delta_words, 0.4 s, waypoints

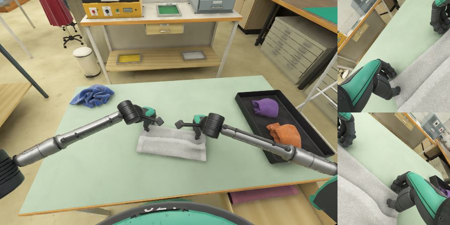R 128 560 328, 0 100 -6, 5 6 100, 33, tips 15 23 124, 21 71 125, 4 70 126, -13 71 122, -27 74 109. L -86 561 368, -2 100 -7, -32 -7 -94, 33, tips 14 -23 124, 21 -71 125, 4 -71 125, -13 -71 121, -28 -73 109. Base. Head -6 49. Camera 1378, 0 78 62, 100 0 0

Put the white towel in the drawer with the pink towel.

R down 1 tipaway 0 close 10t500505500i500496500m500494499r500494500l500496500 L down 2 close 9t501496500i500505500m500505500r500505500l500505500 B500500500 E500500
